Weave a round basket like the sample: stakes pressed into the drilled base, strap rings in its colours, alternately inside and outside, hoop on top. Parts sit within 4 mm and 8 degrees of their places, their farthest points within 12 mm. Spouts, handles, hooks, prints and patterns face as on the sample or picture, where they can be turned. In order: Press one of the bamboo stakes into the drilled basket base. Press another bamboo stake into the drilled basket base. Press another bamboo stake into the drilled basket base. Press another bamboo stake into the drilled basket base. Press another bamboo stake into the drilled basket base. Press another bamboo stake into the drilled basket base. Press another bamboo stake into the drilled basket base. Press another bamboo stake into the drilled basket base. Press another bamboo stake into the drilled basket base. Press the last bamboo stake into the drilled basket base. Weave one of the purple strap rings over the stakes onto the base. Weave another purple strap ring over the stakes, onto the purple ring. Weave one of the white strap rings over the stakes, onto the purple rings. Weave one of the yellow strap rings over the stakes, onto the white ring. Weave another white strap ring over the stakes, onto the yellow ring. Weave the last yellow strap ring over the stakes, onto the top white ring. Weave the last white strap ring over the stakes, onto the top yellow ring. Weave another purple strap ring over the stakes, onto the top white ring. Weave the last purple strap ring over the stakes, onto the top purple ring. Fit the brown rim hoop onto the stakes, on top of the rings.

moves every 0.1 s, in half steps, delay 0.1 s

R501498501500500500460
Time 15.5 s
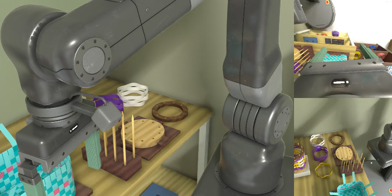C528 R464586347500600500454500411110e535490394

R501498516500504500460
R501500538500510500460
R499500568500516500500
R499498593500524500500
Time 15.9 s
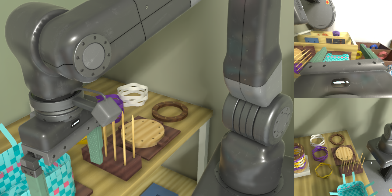C528 R464586357500600500446500416083e537489398

R499498607500528500460
R500500612500528500460
R499500610500528500467
R498498612501528501500
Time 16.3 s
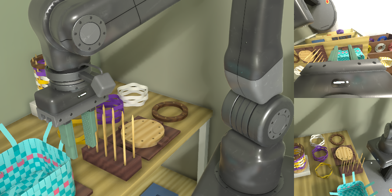C528 R464586378500600499432500427020e543488406

R498498612501528501500
R499500613503528500500
R499500613501530499500
R499500610500530500500
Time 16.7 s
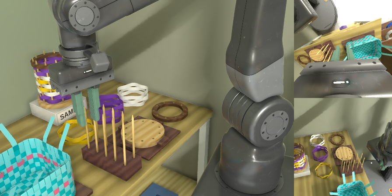C528 R464586401500600499418500443020e546487411

R499498610501528501500
R499498613503528500500
R499500613503528500500
R498500612501528499500
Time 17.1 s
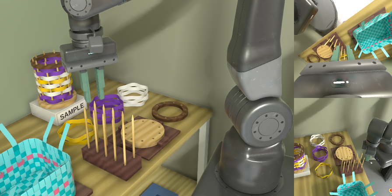C528 R463586428500600499407500464020e546487413

R498500609501528499500
R498500609503528500500
R498500595501524501500
R498498569501518501500
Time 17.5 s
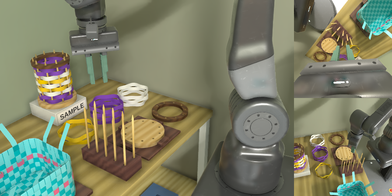C528 R463586447500600499402500481020e541488416

R498498541503510500500
R500498517
hold
R501500499500500500500
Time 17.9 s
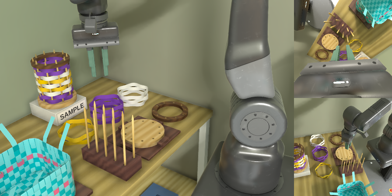C528 R463586452500600500401500486020e539488417

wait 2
R501518499
R501540496500502503500
R503564494
R504576493499500504500
